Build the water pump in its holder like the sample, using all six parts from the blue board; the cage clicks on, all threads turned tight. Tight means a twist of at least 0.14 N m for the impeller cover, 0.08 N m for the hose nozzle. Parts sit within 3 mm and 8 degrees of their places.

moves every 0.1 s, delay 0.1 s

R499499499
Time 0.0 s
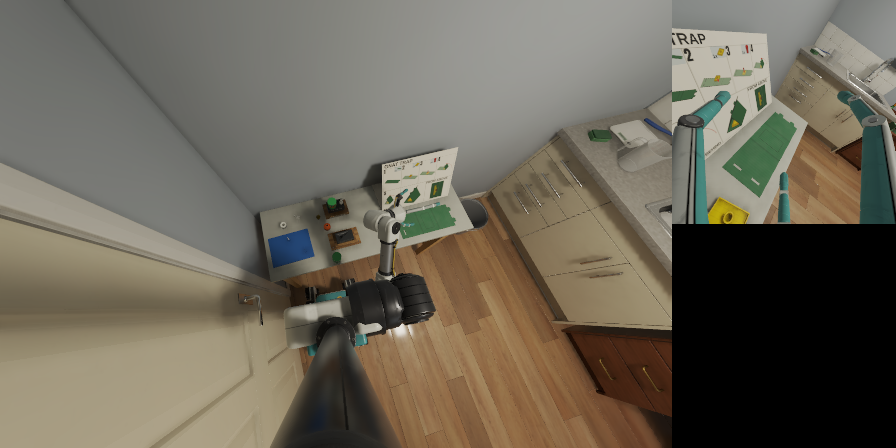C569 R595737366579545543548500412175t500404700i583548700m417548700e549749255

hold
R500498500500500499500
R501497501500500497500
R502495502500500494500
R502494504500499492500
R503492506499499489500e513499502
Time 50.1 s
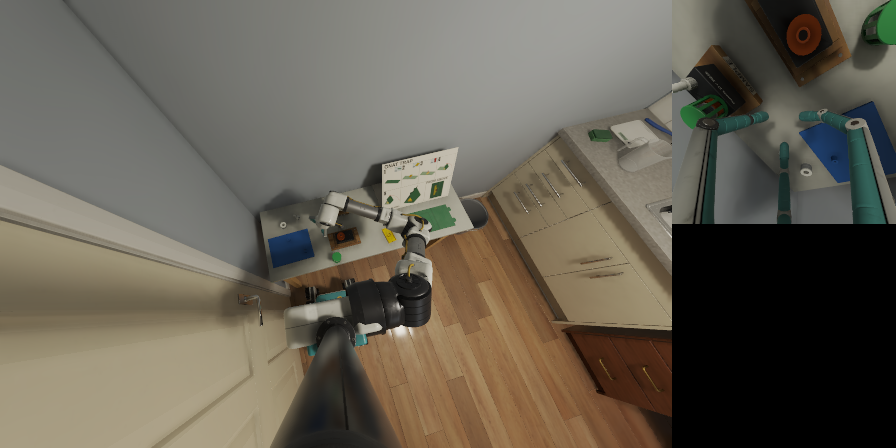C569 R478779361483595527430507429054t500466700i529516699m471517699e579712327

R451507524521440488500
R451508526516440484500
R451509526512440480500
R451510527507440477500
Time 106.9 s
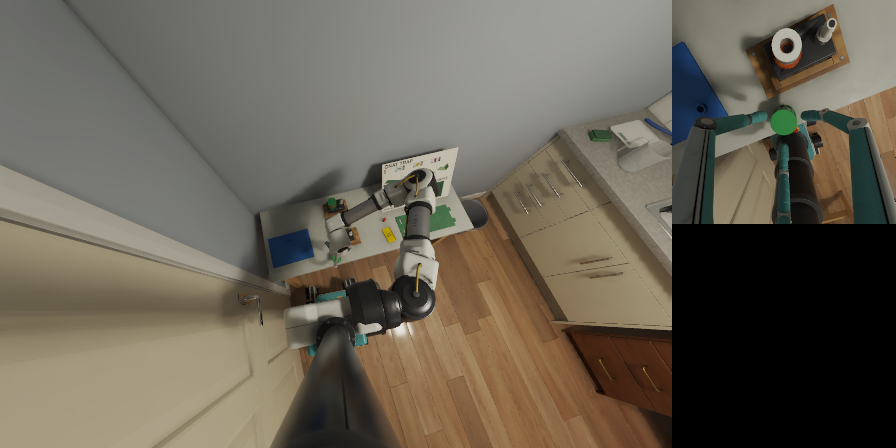C569 R501784319498600503580504440060t500464699i531518699m469518699e571667350

hold
hold
hold
hold
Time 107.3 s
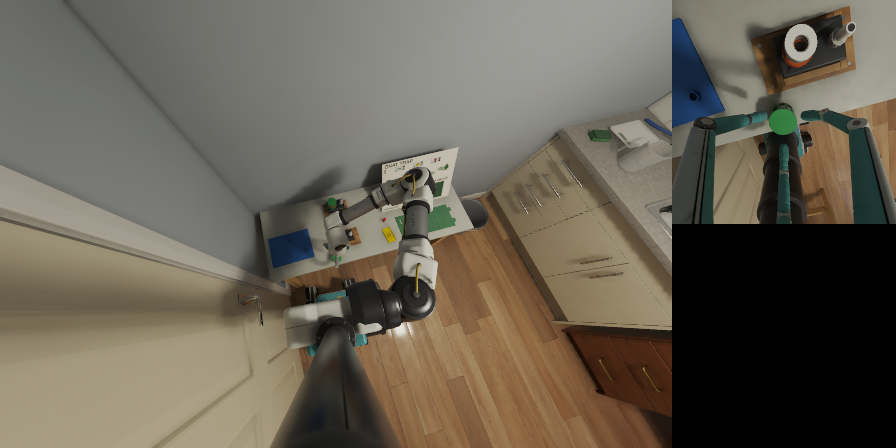C569 R501785319500600500585500448060t500464699i531518699m469518699e569666351

hold
R499503499
R499508499
R499511499
R499512499
R499510499e500504500
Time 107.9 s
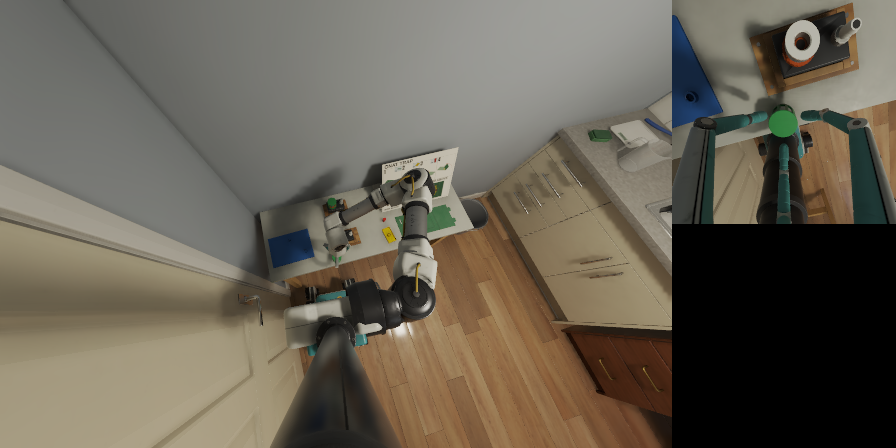C569 R501788319500600500585500448060t500464699i531518699m469518699e569668351

R499508498e500503500
R499504499500500500500e501501500
Re502499500
R499500499
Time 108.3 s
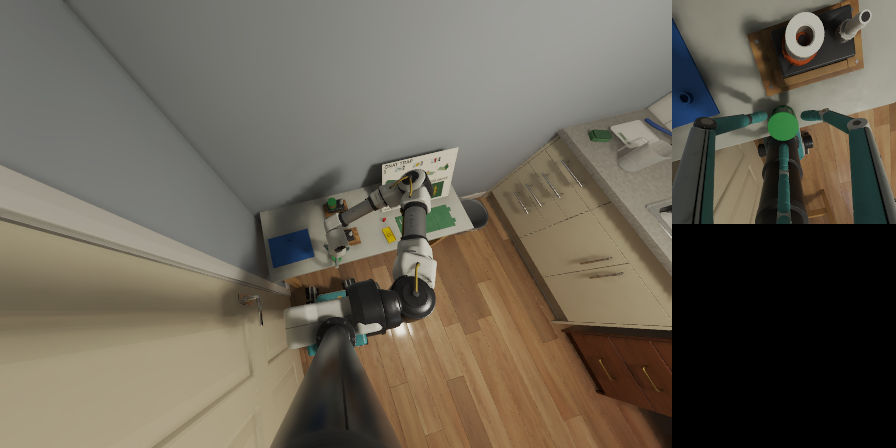C569 R501790319500600500585500448060t500464699i531518699m469518699e568669351

hold
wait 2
Rt500503500i498499500m502499500
Rt500508500i493496500m507496500
Rt500511500i490494500m510495500
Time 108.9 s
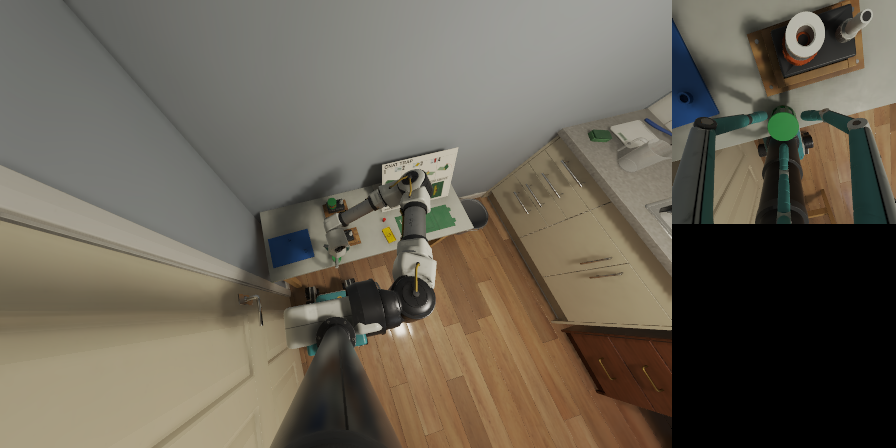C569 R501790319500600500585500448059t500465699i531518699m469518699e568669351

Rt500504499i495497499m505498499
Rt500506498i491495498m509495498
Rt500510497i487492496m513492496
R499498499
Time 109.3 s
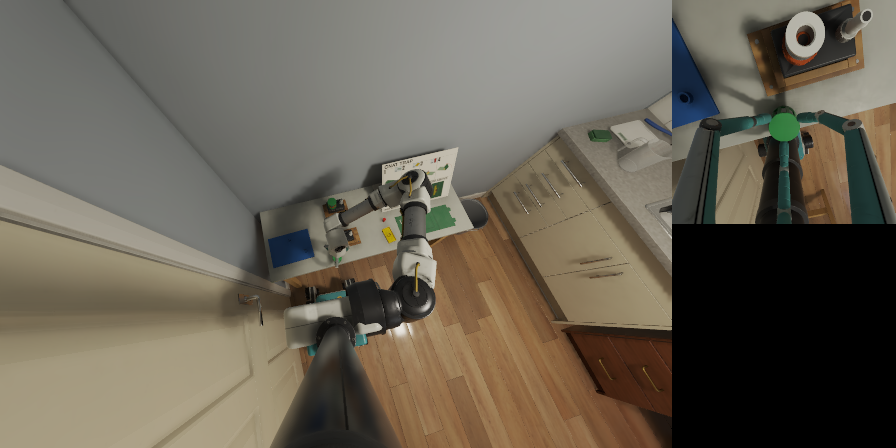C569 R501790319500600500585500448045t500472699i525514699m475515699e568669351

R499491499
R500481500500499500500
R501466503502494502500m512492497
R502454508504489503500i488494497
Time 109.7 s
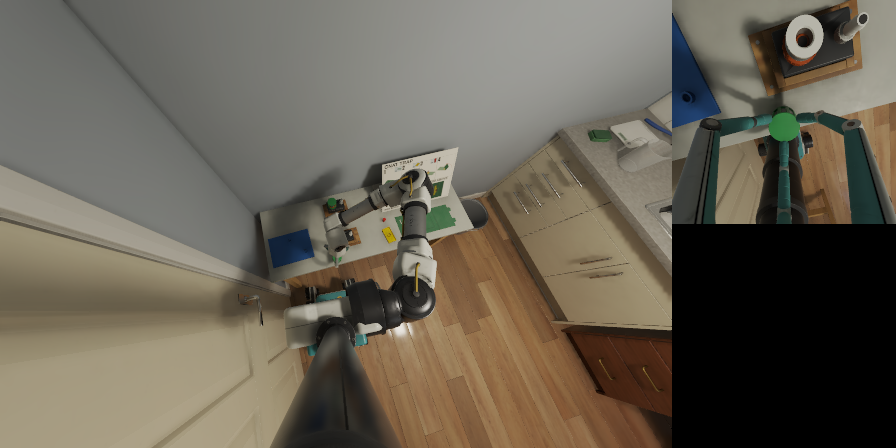C569 R501788319500600500585500448043t500473699i524514699m475514699e568668351

R505447518507484503500e524453498
R507447528508482503500e527450494
R509453539507481501500e530450491
R510462547504481500500e529457488
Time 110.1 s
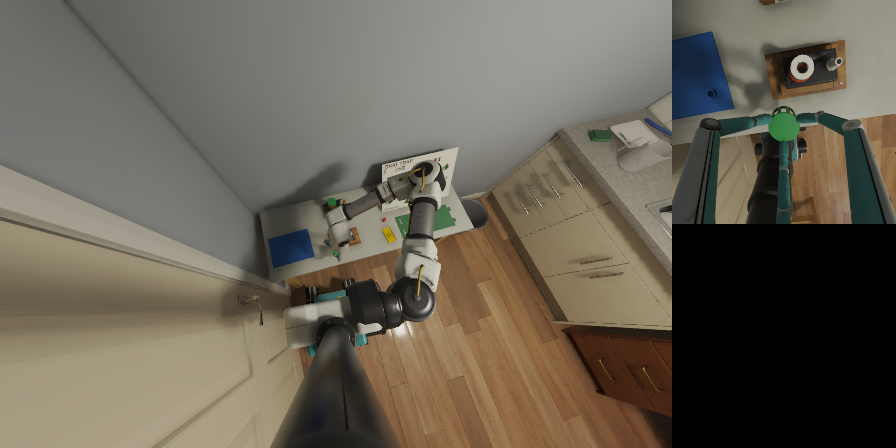C569 R502773324496600506592506461043t500473699i524514699m475514699e574655351

R509474548500481498500e524469489
R507485545497482496500
R505495535494482495500
R502502524493482495500
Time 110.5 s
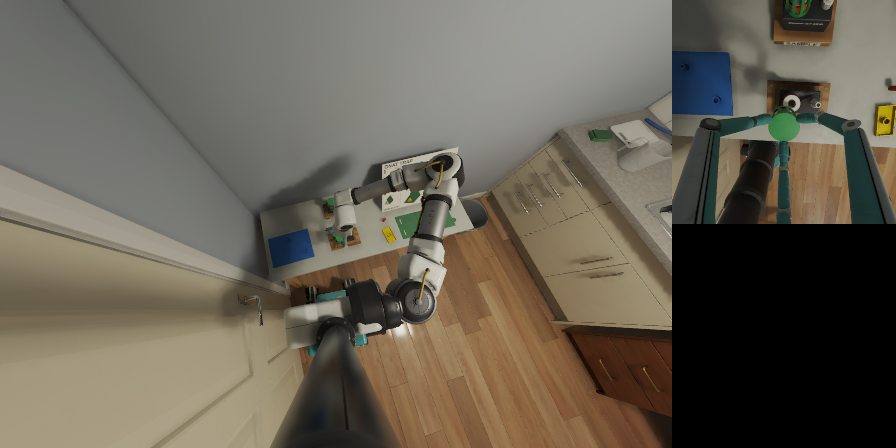C569 R505763339496600507598505481043t500473699i524514699m475514699e581643348

R500503513495487497500
hold
hold
hold
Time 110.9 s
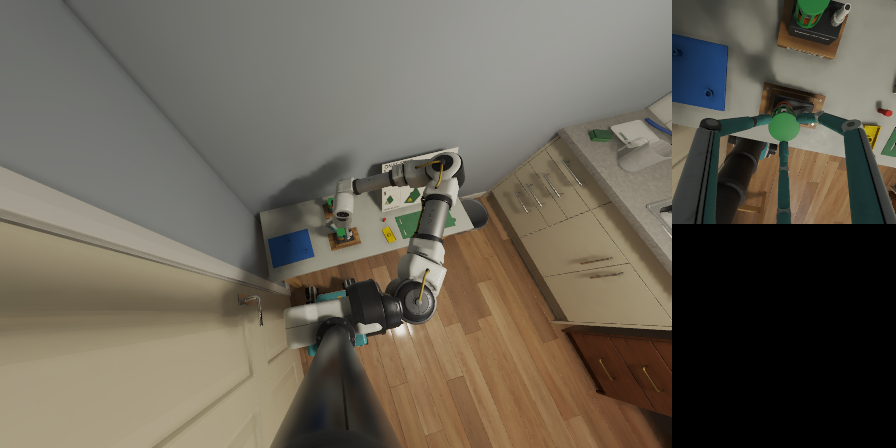C569 R506764345500600500600500496043t500473699i524514699m475514699e581644347

hold
Ri488492496
R499500499
R498502500500500499500
R498505501500500498500e499510501
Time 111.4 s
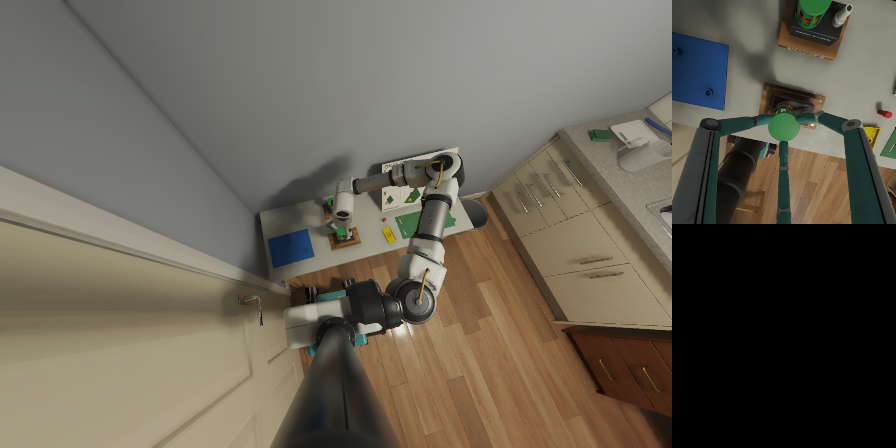C569 R506764345500600500600500497043t500473699i524514699m475514699e581644348

R498507501e499514501
R498508500e503515500
R499511499e502515500
R499515499e502516500
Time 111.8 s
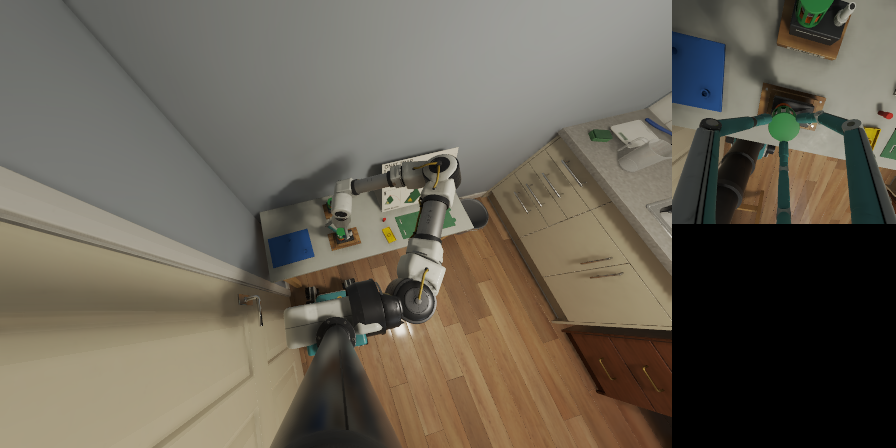C569 R506767346501600500600499497043t500473699i524514699m475514699e580647348

R500518499e500513501
R499518499
R499516499
R499514499
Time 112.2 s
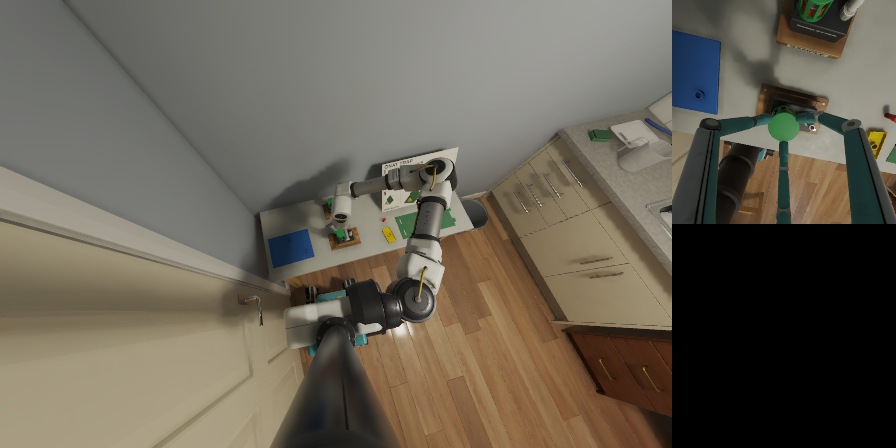C569 R506772346501600500600499497043t500473699i524514699m475514699e579651349

R500511499
R499507499
hold
R499501498
